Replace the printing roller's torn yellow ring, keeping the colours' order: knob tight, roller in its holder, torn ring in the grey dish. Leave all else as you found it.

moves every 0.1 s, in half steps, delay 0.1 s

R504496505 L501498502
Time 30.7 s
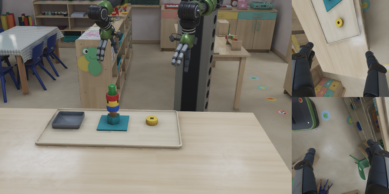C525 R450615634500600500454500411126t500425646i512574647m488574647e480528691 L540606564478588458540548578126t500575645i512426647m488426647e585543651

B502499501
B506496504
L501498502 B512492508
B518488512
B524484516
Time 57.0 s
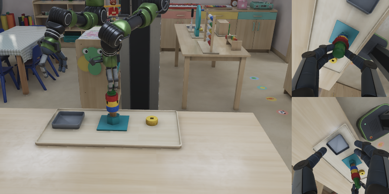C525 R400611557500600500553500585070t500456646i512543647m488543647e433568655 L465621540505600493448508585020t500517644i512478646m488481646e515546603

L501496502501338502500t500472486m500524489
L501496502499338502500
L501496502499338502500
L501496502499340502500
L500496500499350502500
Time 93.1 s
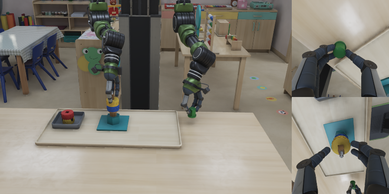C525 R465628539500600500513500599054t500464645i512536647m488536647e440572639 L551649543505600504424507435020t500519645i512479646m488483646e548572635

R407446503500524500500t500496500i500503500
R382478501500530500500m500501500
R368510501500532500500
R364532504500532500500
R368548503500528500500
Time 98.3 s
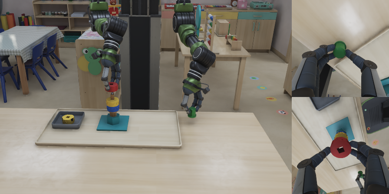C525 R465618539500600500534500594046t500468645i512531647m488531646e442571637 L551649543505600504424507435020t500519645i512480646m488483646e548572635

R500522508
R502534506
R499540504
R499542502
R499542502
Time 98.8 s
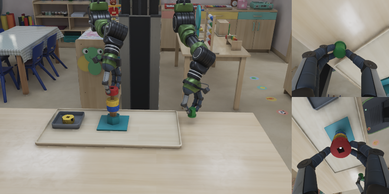C525 R465624540500600500533500594046t500468645i512531647m488531646e442572638 L551649543505600504424507435020t500519645i512480646m488483646e548572635

R499538502
R501526502
R499514502
hold
R499502502
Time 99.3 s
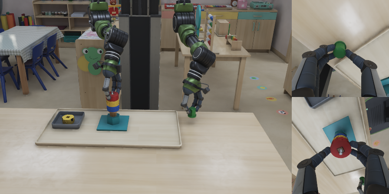C525 R465629540500600500533500594046t500468645i512531647m488531646e442572638 L551649543505600504424507435020t500519645i512480646m488483646e548572635

hold
hold
R499500502t500507499i500494499m500494499 L484476500
R499498502t500499500i500499500m500499500 L469452500
R499494502t500498500i500502500m500502500 L454432500
R497486503t500498500i500503500m500503500 L446424500
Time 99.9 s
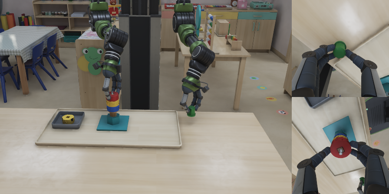C525 R465629540500600500534500594048t500467645i512532647m488532647e442572638 L548645543506600504424507435020t500519645i512480646m488483646e547572637

R493458504t500497500i500504500m500504500 L438424502
R481428507t500494500i500507500m500507500 L426424502
R452422515500504500500 L409430502
R419436522500508500500i500504500m500504500 L393436502
R390460530500512500500 L379444504501498502500
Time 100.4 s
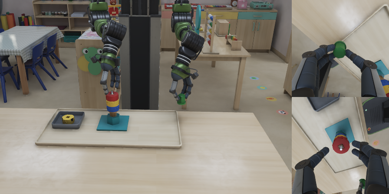C525 R461619541500600500534500594061t500461645i512539647m488539647e440572640 L534630542506600504424507435020t500519645i512480646m488483646e544573638

R376472532500512500500t500499501 L371450504
R369482536500512500500 L365454506
R369484536501512502500 L365456506
R371484535501512502500 L363456506
R371484535501512502500 L365456506
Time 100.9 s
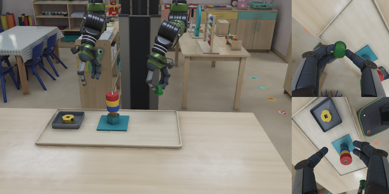C525 R436614547501600500542500591063t500459646i512539647m488539646e435574649 L508621543505600504425507435020t500519645i512480646m488483646e539572635

R371484535500512500500 L365456506500500500500
R371484535500512500500 L367460505
R371484535501512502500 L371468506
R377484534501512502500 L377476505
R412490526 L388486506501498502500
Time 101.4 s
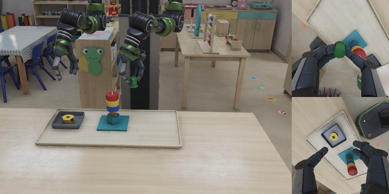C525 R410611554501600500550499587063t500459646i512539647m488539646e433574652 L481613544506600504425507435020t500519645i512480646m488483646e530569628

R451494518 L400494505
L431500504
L464502504
R502496501
L501500502
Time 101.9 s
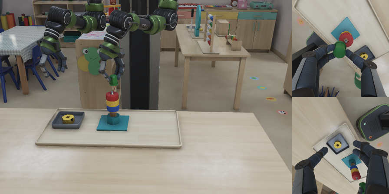C525 R401611556501600500552499586063t500459646i512539647m488539646e432574653 L465612545505600505425507434020t500519645i512480646m488483646e524567625

hold
hold
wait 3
L503498503
R504498501 L505498503
hold
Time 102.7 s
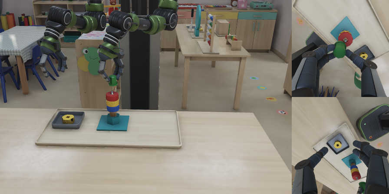C525 R401610556500600500552499586063t500459646i512539647m488539646e432574652 L465613544505600505425507434020t500519645i512480646m488483646e524567625

hold
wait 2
R503496503 L502500501
R503488503e500490500 Le500488500
R503478503e500478500 Le500478500
R501468502e499468498 Le500468500
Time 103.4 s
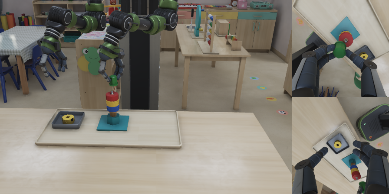C525 R401610556500600500552499586063t500459646i512539647m488539646e432573652 L465613544505600505425507434020t500519645i512480646m488483646e524566625

R501466502e499466498 L501498504e500466500
R501470502e499470498 Le500472500
hold
hold
hold
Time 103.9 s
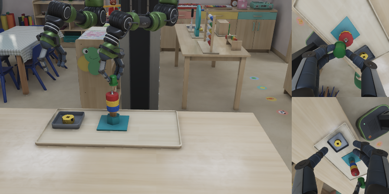C525 R401604556500600500552499586063t500459646i512539647m488539646e432568652 L465613545505600505425507434020t500519645i512480646m488483646e524561625

hold
L503502503500502500500
L504504505
L504508505
L503510503
L503510503
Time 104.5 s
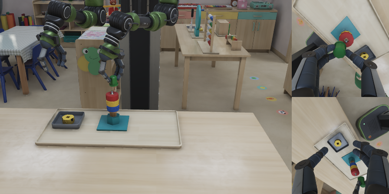C525 R401604556500600500552499586063t500459646i512539647m488539646e432568652 L465614545505600505425507435020t500519645i512480646m488483646e524561625

L502508501
L502506501
L501504502
hold
hold
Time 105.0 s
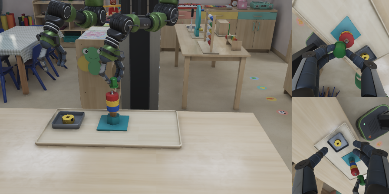C525 R401604556500600500552499586063t500459646i512539647m488539646e432568652 L465615545505600505425507435020t500519645i512480646m488483646e524561625

hold
L499498490
L496500478
L494502471
R502498501 L493504473
L495506483
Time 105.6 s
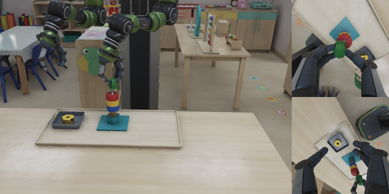C525 R401604556500600500552499586063t500459646i512539647m488539646e432568652 L464616542505600505425507435020t500519645i512480646m488483646e522559622

L497506490
L501510498498500501500
L502512501
L503512503
L503512503
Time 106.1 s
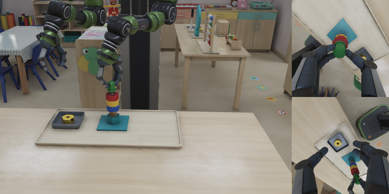C525 R401604556500600500552499586063t500459646i512539647m488539646e432568652 L464618539505600505425507435020t500519645i512480646m488483646e522559621

hold
hold
L501500502
hold
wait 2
L503504503500514500500
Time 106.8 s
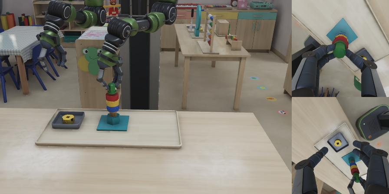C525 R401604556500600500552499586063t500459646i512539647m488539646e432568652 L464619540505600504425507435020t500519645i512480646m488483646e522559621

L504508505500534500500
L504508507499572498500
L504504507499610498500t500478491m500516494
L506504507499638498500t500475489i500527488m500518493
L505504505502654499500t500472487i500529486m500521492
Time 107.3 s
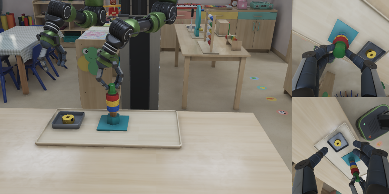C525 R401604556500600500552499586063t500459646i512539647m488539646e432568652 L464620540508600500402508480020t500518645i512479646m488483646e522557618

L505504503502660499500t500471486i500530485m500522491
L505502503502662499500
L505502503502664499500
L507502502502662499500
L507502502503662497500
